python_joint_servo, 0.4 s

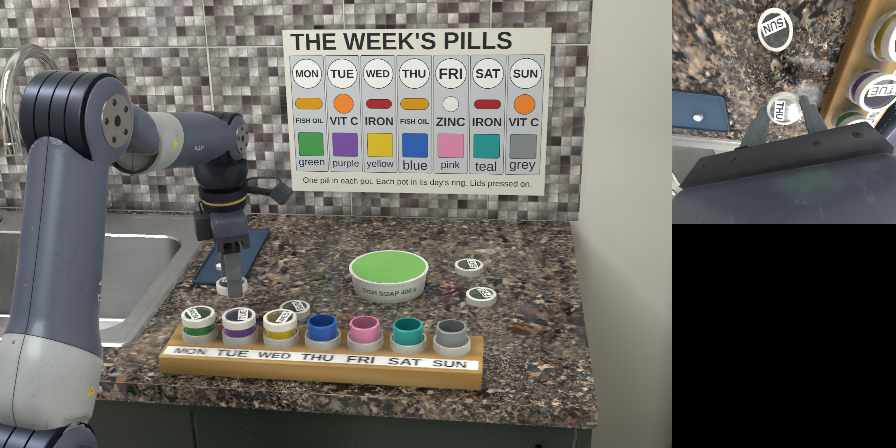R joints 7 32 73 0 74 -124, 544 -58 919, 1 0 -100, -89 -46 0, 45. Torso joints 383. Base. Camera -657 -502 1535, 90 21 -39, 21 -98 -4
arm.servo_j([0.120, 0.564, 1.277, 0.002, 1.294, -2.171])
arm.gripper.move(0.045)
torso.move(0.383)
base.move(0.000, 0.000, 0.000)

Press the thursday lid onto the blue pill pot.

arm.servo_j([0.287, 0.458, 1.323, 0.001, 1.357, -2.337])
arm.gripper.move(0.041)
